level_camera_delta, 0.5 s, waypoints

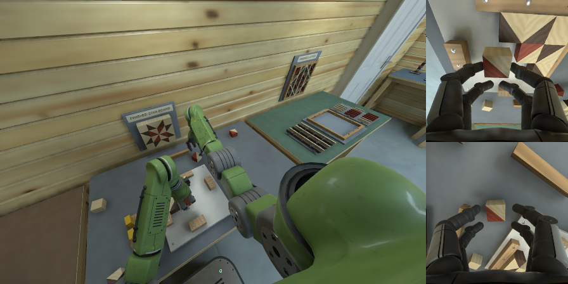R -93 634 579, -2 100 -1, 83 1 -56, 54, tips 18 -35 146, 18 35 146, -18 35 146, -18 -34 146. L -112 608 275, 17 98 12, -52 -1 85, 40, tips 18 28 147, 18 -28 147, -18 -14 143, -18 13 143. Base. Camera 712, 0 70 71, 100 0 0

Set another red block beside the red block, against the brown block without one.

R502504508501500500501t500500500i500500500m500499500r500500500 L506500496499503499486t500490498i500515496m500500500r500500500 B499500500
